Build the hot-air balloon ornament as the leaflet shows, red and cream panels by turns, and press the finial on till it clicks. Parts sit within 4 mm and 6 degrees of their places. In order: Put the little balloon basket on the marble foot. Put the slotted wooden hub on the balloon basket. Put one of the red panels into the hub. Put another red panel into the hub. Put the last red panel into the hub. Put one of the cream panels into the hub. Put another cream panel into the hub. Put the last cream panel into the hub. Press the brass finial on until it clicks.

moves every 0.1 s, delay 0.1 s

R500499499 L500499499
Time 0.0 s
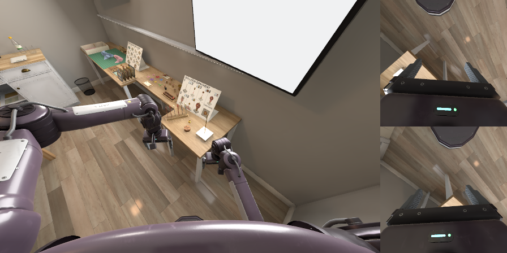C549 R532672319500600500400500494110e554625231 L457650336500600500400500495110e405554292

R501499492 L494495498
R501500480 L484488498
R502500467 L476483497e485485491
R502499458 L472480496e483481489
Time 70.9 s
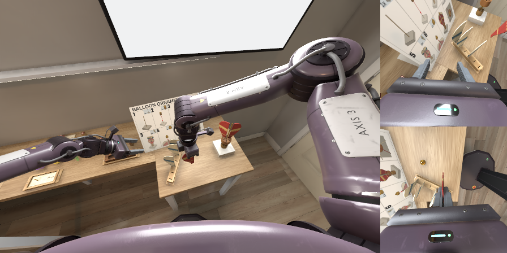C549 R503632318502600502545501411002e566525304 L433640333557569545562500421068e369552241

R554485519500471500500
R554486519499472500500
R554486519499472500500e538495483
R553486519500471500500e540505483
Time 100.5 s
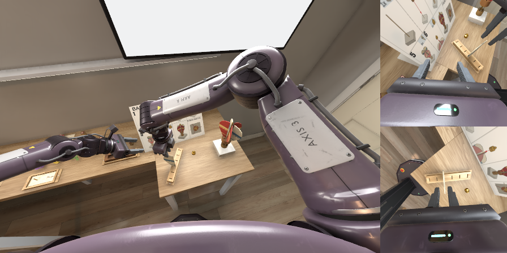C549 R471639321504600499522500598020e531530302 L434639333557569545562500421068e370551241

Re499505501
hold
hold
hold
hold
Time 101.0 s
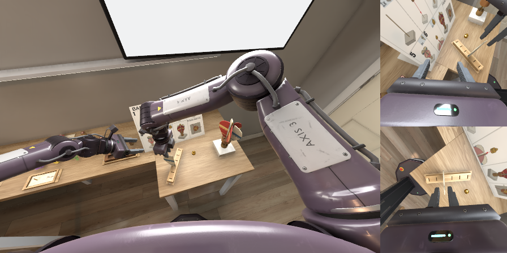C549 R471640322504600499520500598020e531532302 L433639333557569545562500421068e370551241

R502510499e499512502
R502521499501500500500e500525505
R502526500e499530505
R502526500e498527503
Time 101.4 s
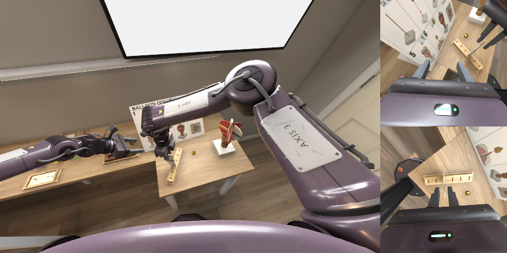C549 R471648322504600500520500598020e531540304 L433639334557569545562500421068e370551241

R502522499e498523502
R502515498e498516501
R502507498e499508501
hold
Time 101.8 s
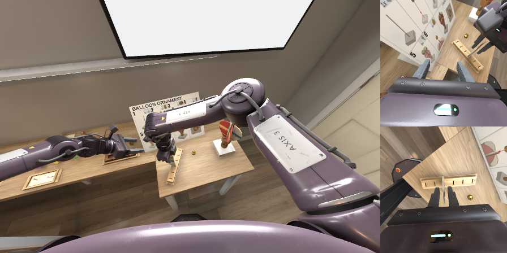C549 R472655321504600500520500598020e531547305 L433639333557569545562500421068e370551241

hold
R500499500500500500480
hold
R501499499
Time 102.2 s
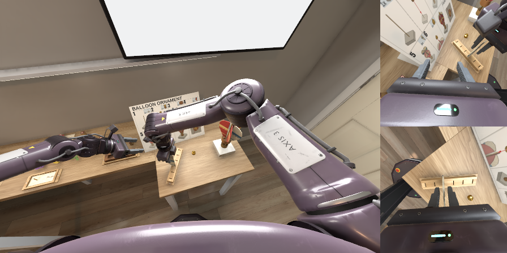C549 R472655322504600500520500598020e531547305 L433639333557569545562500421068e369551241

hold
hold
hold
hold
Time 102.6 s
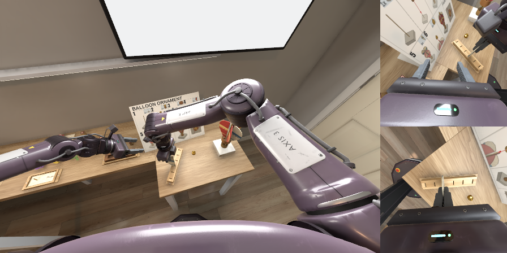C549 R472655322504600500520500598002e531547305 L433639333557569545562500421068e370551241

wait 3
R502499499
hold
hold
R501485499500500500500
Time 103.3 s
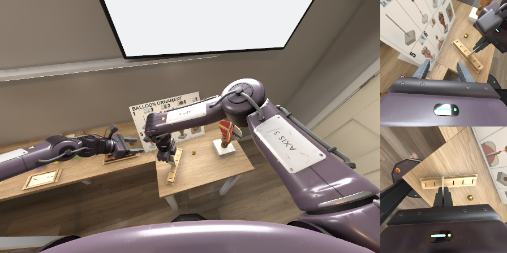C549 R472655322504600500520500598002e532547305 L433639333557569545562500421068e370551241

R502471500
R509463503500498500500
R519461507499495500500
R536467514499491501500
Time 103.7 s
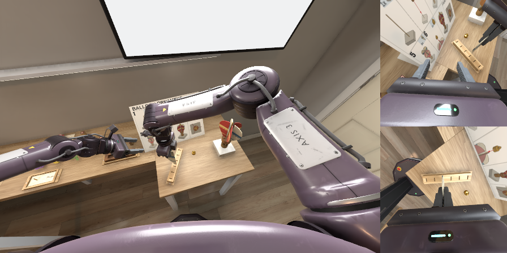C549 R474643323503600500518499598002e535540305 L434639333557569545562500421068e370551241

R549476520500488501500
R556481523500487501500
R556481523500486500500
R555480522500486500500
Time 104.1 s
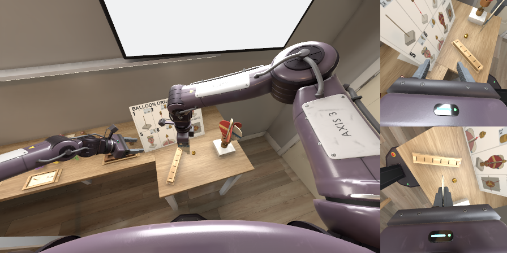C550 R498631334502600500497500600002e558527305 L433639333557569545562500421068e369551241

R554480522500487501500
R554480522499487501500
R554482522500487500500
R551488520500490500500e528500492
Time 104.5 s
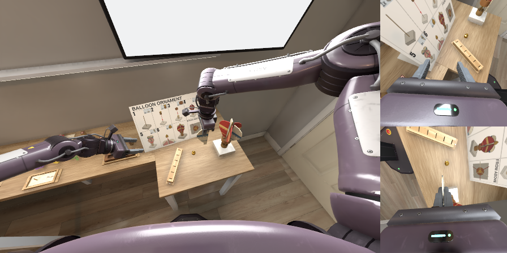C549 R521622344500600500477500597002e574520300 L433639333557569545562500421068e369551241

R547496516500493500500e528511495
R543504512500496500500e523512496
R539508509
R528507505
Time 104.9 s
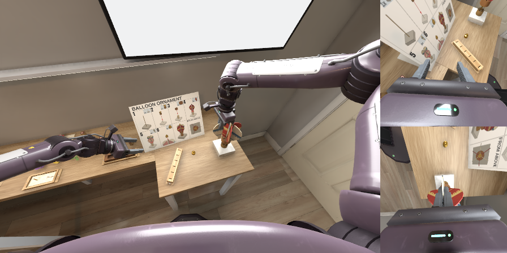C550 R540624350500600500470500595002e585524297 L433639333557569545562500421068e369551241

R517504503
R509502502
R505500501
R503500499
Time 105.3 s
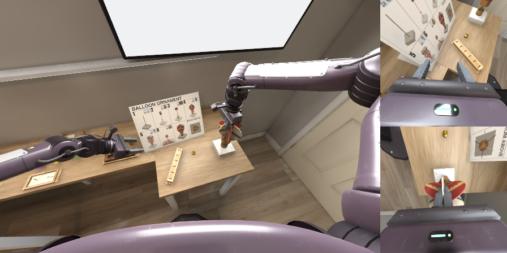C549 R545625352500600500470500595002e587525297 L433639333557569545562500421068e369551241

hold
hold
R501499499
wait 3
R501502501
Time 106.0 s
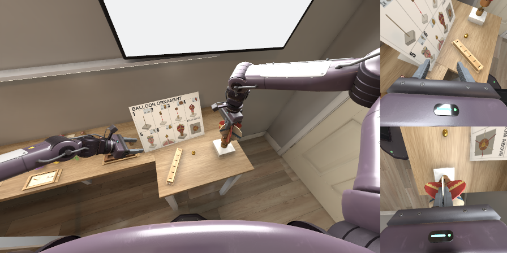C550 R545625352500600500470500595002e588525297 L433639333557569545562500421068e369551241

R501503503
R501504502500501500500
R501503499e499508503
R500504498e501510503
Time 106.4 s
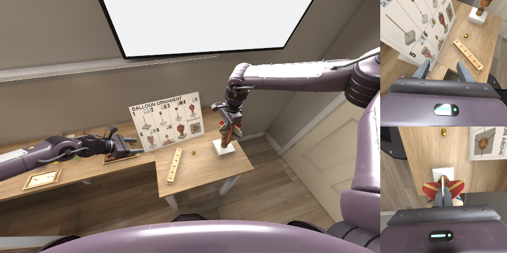C550 R545626353500600500471500596002e587527298 L433639333557569545562500421068e369551241

R501504499e500509503
R501504499
R501504499
R501502499
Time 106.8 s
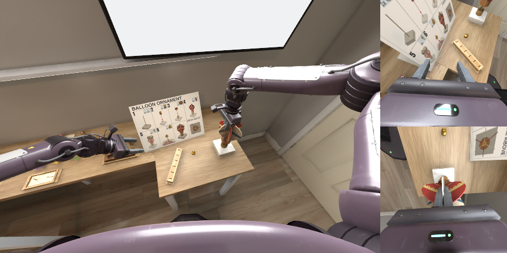C550 R545628353500600500471500596002e588529298 L433639333557569545562500421068e369551241

hold
hold
R501504499
R501508499
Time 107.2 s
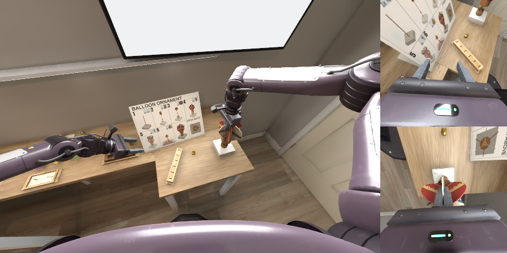C550 R545629353500600500471500596002e588529298 L433639333557569545562500421068e369551241

R501508499
R501506499500500500515
hold
hold
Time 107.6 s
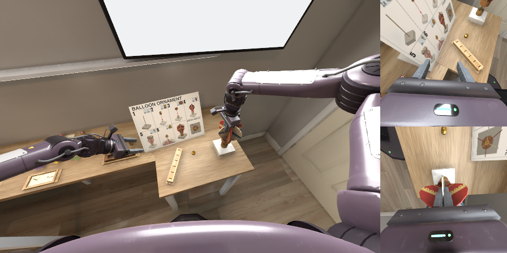C550 R545632353500600500471500596002e587531299 L433639333557569545562500421068e369551241

hold
hold
hold
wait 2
R490492495
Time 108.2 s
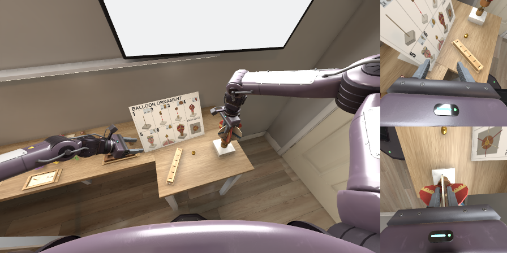C550 R545632353500600500471500596017e587531299 L433639333557569545562500421068e369551241

R478486492501501501531
R466491489503509504500
R460503486505519507500
R462518486507527509500
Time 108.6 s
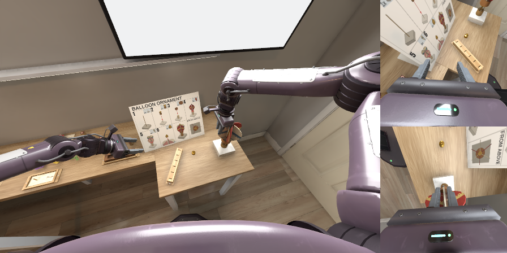C549 R532630349495600505485495599017e587532299 L433639333557569545562500421068e369551241

R466530488509532511500
R468535489508535514500
R468535489507535517500
R470537490506534518500
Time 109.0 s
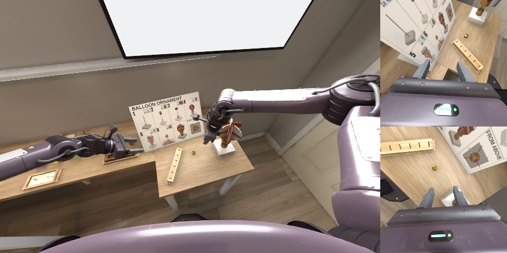C550 R516644344482596522538486592048e590545300 L433639333557569545562500421068e369551241

R474540491505532518500
R482541494504528517500e500537497
R490540497503523514500
R497530499502515510500
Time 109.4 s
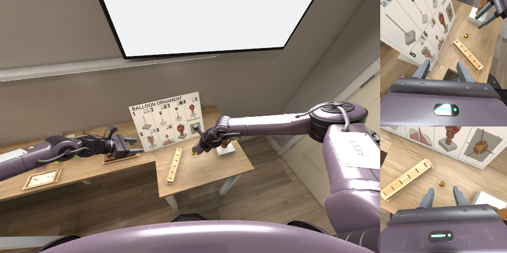C549 R507662342472589537575496566048e590561299 L433639333557569545562500421068e369551241

R501518499501508506500
R502510500501504503500
R501506499501502502500
hold
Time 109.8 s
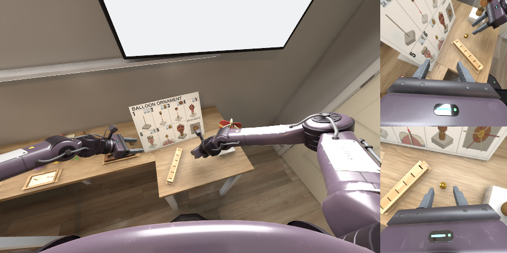C549 R507667342470587540580500560048e591566298 L433639333557569545562500421068e369551241

hold
hold
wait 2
R498509502
R495518505
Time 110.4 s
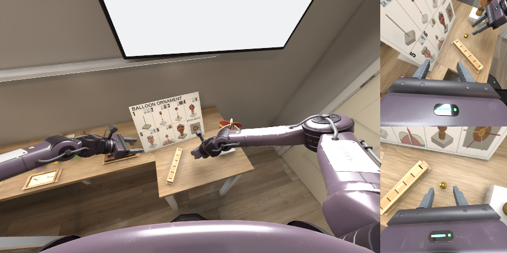C549 R507669342470586540580500560048e590567298 L433639334557569545562500421068e369551241

R494520506
R495518506
R497515504
R498510503
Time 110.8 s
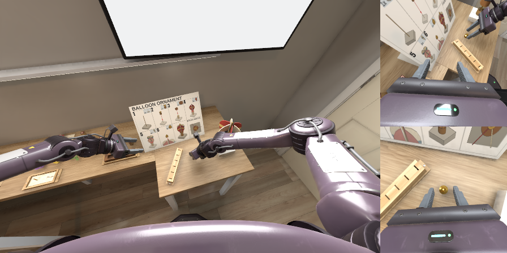C550 R504677345470587540580500560048e586571299 L433639333557569545562500421068e369551241

R499505501
hold
hold
R501499500500501500460
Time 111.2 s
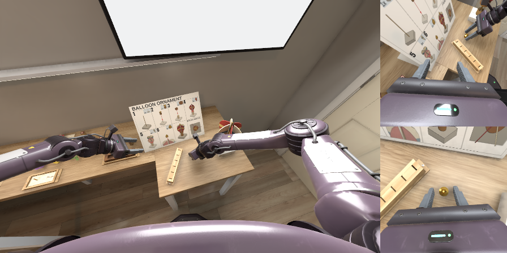C549 R503679345470587540580500560048e584573299 L433639333557569545562500421068e369551241

R501499500500501500460
R501499499500500500460
hold
R501499499500500500460
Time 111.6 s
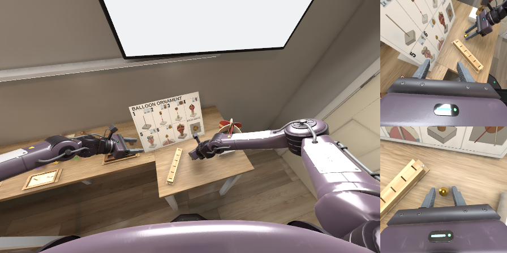C549 R504679345470587540580500559027e584573299 L433639333557569545562500421068e369551241

hold
hold
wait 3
R501486499
R501471500
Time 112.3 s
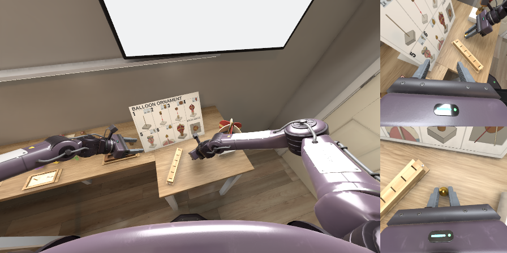C549 R504679345471587540581500559023e584572299 L433639333557569545562500421068e369551241

R503458500
R505450499
R511445500e519469497
R518444501e522468493
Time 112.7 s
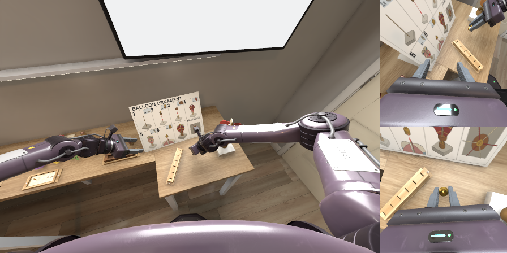C550 R504662345470587540581500559023e590565299 L433639333557569545562500421068e369551241

R525444502e526469488
R530445503
R532446503
R532446503
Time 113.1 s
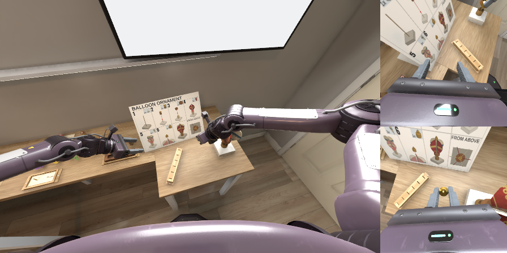C549 R516634347470586541580500559023e604548291 L433639333557569545562500421068e369551241

R533447502
R537450503
R546466504e524490470
R554485505e523497468
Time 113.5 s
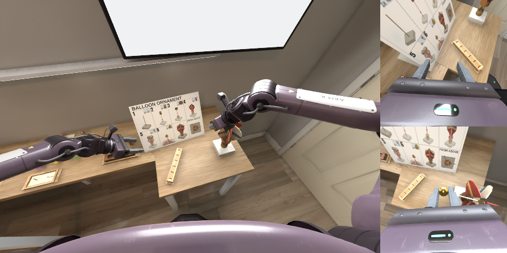C549 R529615348470586541581500559023e612542282 L433638334557569545562500421068e369551241

R553499506
R545506505
R531506503500500500500
R517504501
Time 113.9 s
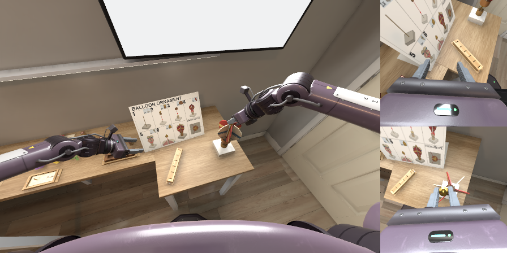C549 R552613351470587540580500559023e622544267 L433639334557569545562500421068e368551241

R509502500
R505501499
R503500499
hold
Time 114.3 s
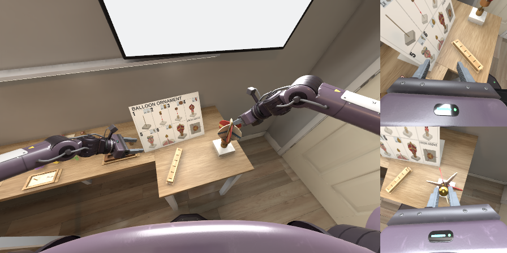C549 R555614352470587540580500559023e623545266 L433639334557569545562500421068e369551241

hold
hold
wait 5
R499499499
hold
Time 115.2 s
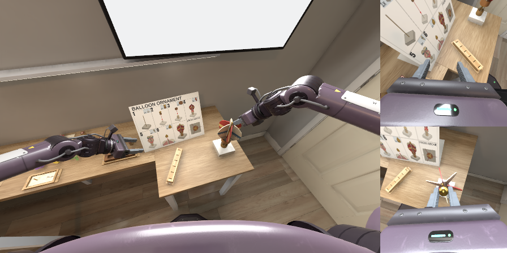C549 R555614352470587540580500559023e623545266 L433639334557569545562500421068e369551241

hold
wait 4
R495499504
R491499509
R492500509
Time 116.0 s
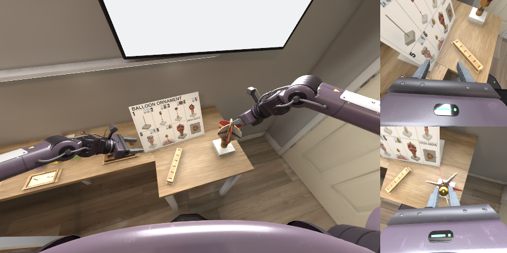C549 R554614353470587540580500559023e622544267 L433639334557569545562500421068e369551241

R495501505
R498501501
R501501499
R501502498
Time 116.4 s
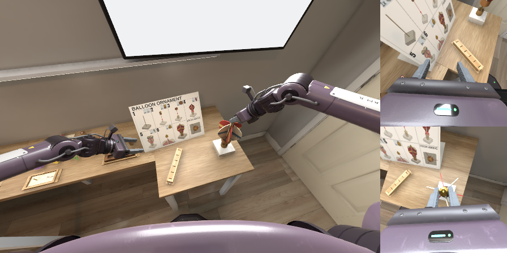C550 R552615356470587540580500559023e620544271 L433639333557569545562500421068e369551241

R501503499
R500504499
R500504499
R500503499
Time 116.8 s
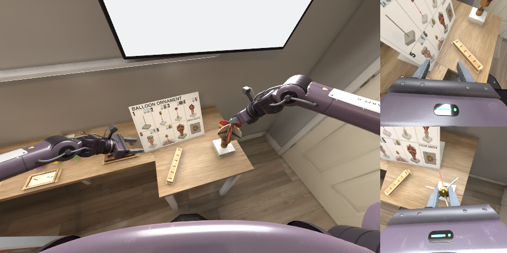C549 R552616356470587540580500559023e620545271 L433639334557569545562500421068e369551241

R500502499
hold
hold
hold
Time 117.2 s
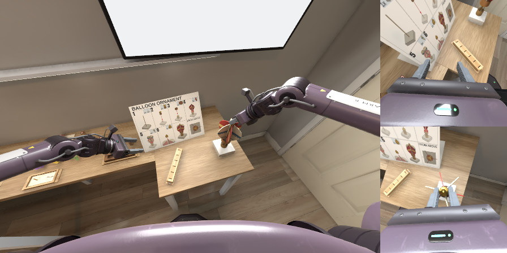C549 R552617356470587540580500559023e620545271 L433639334557569545562500421068e369551241

R500502499
R500504499
R500504498
R501504498
R501506498
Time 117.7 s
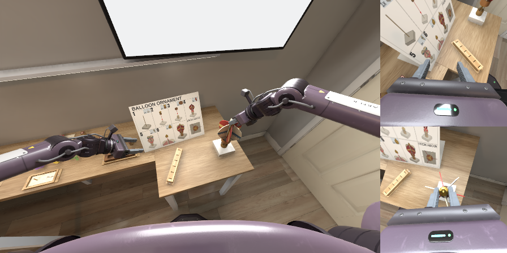C549 R552618356470586540580500559023e620545271 L433639334557569545562500421068e369551241

R501507498
R501509498
R501510498
hold
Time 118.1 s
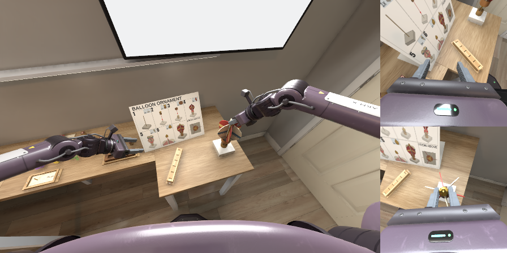C549 R552619357470586541580500559023e620546272 L433639334557569545562500421068e369551242

hold
hold
R501504498
R501501498
R501499498
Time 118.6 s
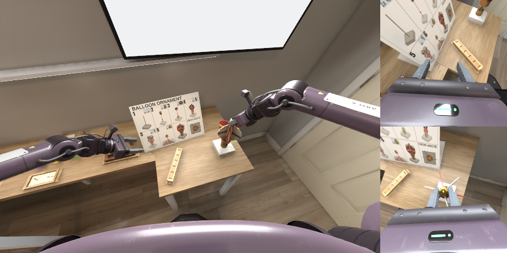C549 R552619356470586541580500559023e620546271 L433639334557569545562500421068e369551242

R501497498
hold
hold
hold
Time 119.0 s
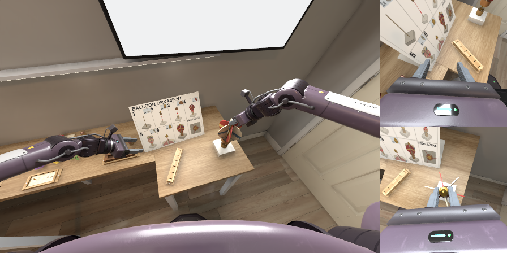C550 R552619356470587540580500559023e620545271 L433639333557569545562500421068e369551241

R500499498500500500521
hold
hold
hold
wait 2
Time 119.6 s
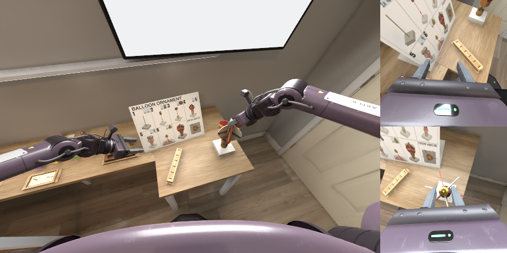C549 R552619356470587540580500559043e620546271 L433639333557569545562500421068e369551241

hold
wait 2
R504488494
R508476487
R511466479
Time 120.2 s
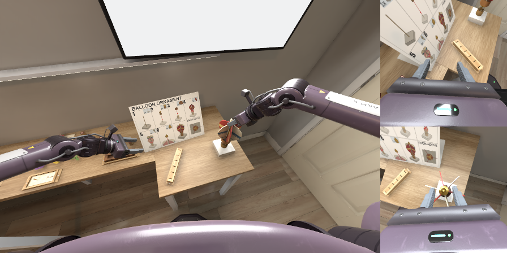C550 R553616354470587540580500559044e622545268 L433639333557569545562500421068e369551241

R511462473
R507467469
R503476469
R501484475
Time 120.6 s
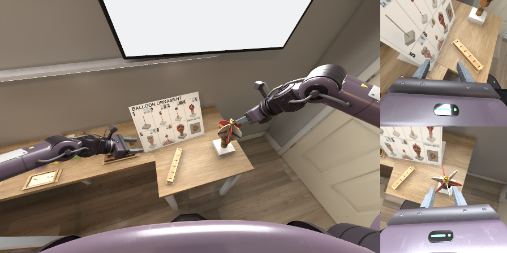C549 R557602344470586540580500559044e625544260 L433639334557569545562500421068e369551241

R500490482
R499496490
hold
R500499499
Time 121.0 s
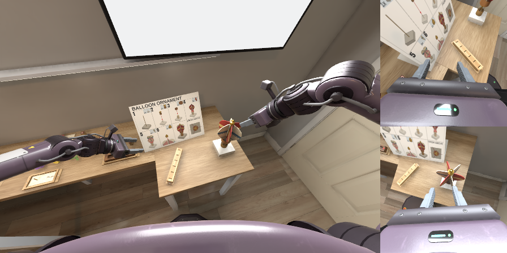C549 R557598336470587540580500559044e627545254 L433639334557569545562500421068e369551242

hold
hold
hold
hold
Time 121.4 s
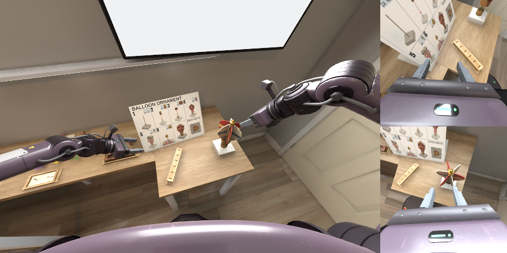C549 R557598336470587540580500559044e627545254 L433639334557569545562500421068e369551241

hold
hold
hold
hold
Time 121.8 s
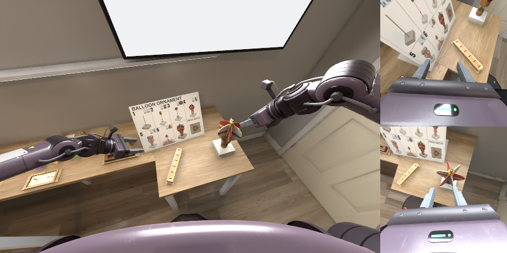C549 R557598336470587540580500559044e627545254 L433639334557569545562500421068e369551241

done
